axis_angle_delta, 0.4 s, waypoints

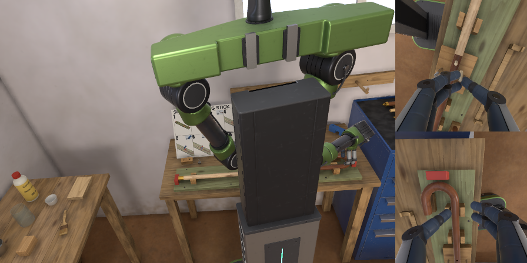R 267 -485 116, 0 0 -100, -100 9 0, 35, tips 0 -27 145, 12 26 146, -12 26 146. L 357 -202 126, -4 1 -100, 100 6 -4, 0, tips 0 8 145, 12 -9 147, -12 -6 145. Base. Camera -699 213 1171, 80 -1 -60, -12 -98 -15

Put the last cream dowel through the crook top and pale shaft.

right position: 0.0 0.0 0.0; gripper: 3.5; thumb: 0.0 0.0 0.0; index: 0.0 0.1 0.0; middle: 0.0 0.0 0.0
left position: -3.2 -6.3 -1.2; rotation: -0.07 0.17 -0.98 3.5; thumb: 0.0 -0.4 -0.2; index: 0.0 0.5 -0.2; middle: 0.0 0.0 0.1
base: 0.0 0.0 0.0
